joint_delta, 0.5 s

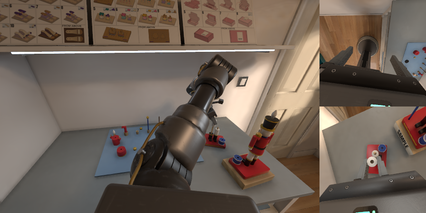R joints 50 132 -111 78 -62 9 33, -242 -783 174, -52 -6 -85, -11 99 0, 24. L joints 160 -12 -138 77 -27 80 -163, 456 -24 504, 0 0 -100, 0 -100 0, 110. Torso joints 711. Base. Head -85 28. Camera 57 -91 636, 8 -88 -47, -100 -9 0

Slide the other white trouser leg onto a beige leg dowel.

R514492485500507490507476 B500500500
